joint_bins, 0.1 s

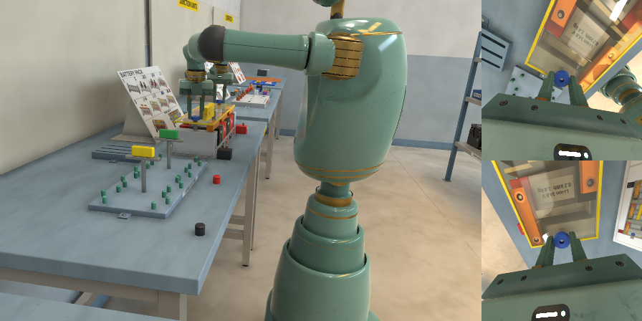R joints 86 62 -80 90 121 -111 -30, 501 -395 141, 0 0 -100, 100 6 0, 29. L joints 100 10 -98 81 125 -99 31, 498 4 144, 0 -1 -100, -94 -34 0, 28. Torso joints 343. Base. Camera 153 1243 397, 14 -94 -30, -99 -16 5

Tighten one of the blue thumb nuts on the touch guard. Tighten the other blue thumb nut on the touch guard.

131 128 123 128 128 130 169 39 123 128 135 127 126 120 89 39 128 128 128 128
